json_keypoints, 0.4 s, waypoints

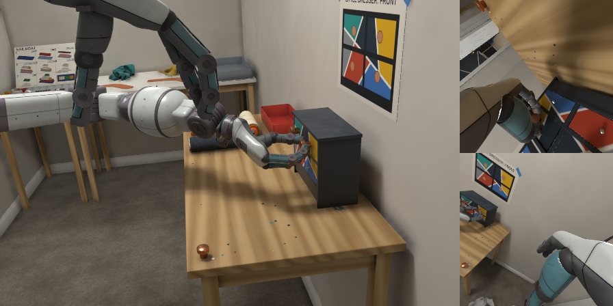R 687 -249 415, 0 0 -100, 100 0 0, 119, tips 21 -14 152, 30 130 154, 6 130 155. L 996 218 152, 100 1 1, -1 90 43, 16, tips 23 -40 153, 34 -75 154, 9 -78 154. Base. Camera 749 -717 536, 7 92 -38, 99 -10 -7
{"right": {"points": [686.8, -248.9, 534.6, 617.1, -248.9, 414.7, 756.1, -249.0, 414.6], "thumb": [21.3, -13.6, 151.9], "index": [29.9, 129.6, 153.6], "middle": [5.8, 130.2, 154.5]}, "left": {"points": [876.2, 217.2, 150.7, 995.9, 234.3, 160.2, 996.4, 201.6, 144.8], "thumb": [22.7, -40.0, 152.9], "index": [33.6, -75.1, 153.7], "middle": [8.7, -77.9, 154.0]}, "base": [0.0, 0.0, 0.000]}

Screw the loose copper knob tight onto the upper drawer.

{"right": {"points": [687.3, -249.4, 533.9, 617.7, -249.3, 414.0, 756.7, -249.3, 413.9], "thumb": [21.2, -13.5, 151.9]}, "left": {"points": [877.1, 215.0, 153.5, 997.0, 222.9, 161.0, 997.1, 209.6, 145.3], "thumb": [23.7, -68.0, 141.9], "index": [31.6, -64.1, 149.7], "middle": [7.7, -64.9, 148.0]}}
